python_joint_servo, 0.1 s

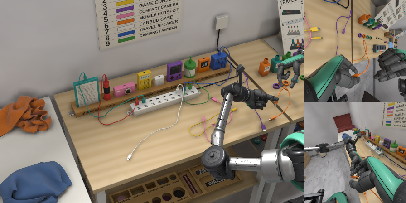R joints 87 47 -67 90 130 -72 0, 474 -57 218, -61 42 -67, 57 82 0, 12, tips 15 28 124, 15 66 125, 6 43 74, -10 40 66, -21 39 60. L joints 62 40 -52 96 110 -67 73, 476 -12 155, -55 -83 -8, -58 31 75, 4, tips 14 -33 125, 16 -59 126, 6 -45 62, -10 -43 56, -22 -42 51. Torso joints 199. Base. Camera -503 993 1324, 67 -31 -67, -41 -91 1
right.servo_j([1.512, 0.820, -1.174, 1.571, 2.277, -1.265, -0.007])
right.gripper.move(0.012)
right.move_thumb(0.015, 0.028, 0.124)
right.move_index(0.015, 0.066, 0.125)
right.move_middle(0.006, 0.043, 0.074)
right.move_ring(-0.010, 0.040, 0.066)
right.move_little(-0.021, 0.039, 0.060)
left.servo_j([1.083, 0.697, -0.901, 1.679, 1.920, -1.174, 1.270])
left.gripper.move(0.004)
left.move_thumb(0.014, -0.033, 0.125)
left.move_index(0.016, -0.059, 0.126)
left.move_middle(0.006, -0.045, 0.062)
left.move_ring(-0.010, -0.043, 0.056)
left.move_little(-0.022, -0.042, 0.051)
torso.move(0.199)
base.move(0.000, 0.000, 0.000)

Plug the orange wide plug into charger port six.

right.servo_j([1.503, 0.818, -1.177, 1.576, 2.269, -1.254, -0.009])
right.move_index(0.014, 0.066, 0.125)
right.move_middle(0.006, 0.044, 0.073)
left.servo_j([1.044, 0.688, -0.872, 1.661, 1.979, -1.178, 1.210])
left.gripper.move(0.000)
left.move_thumb(0.016, -0.048, 0.121)
left.move_index(0.018, -0.045, 0.121)
left.move_middle(0.006, -0.045, 0.063)
left.move_little(-0.021, -0.042, 0.051)
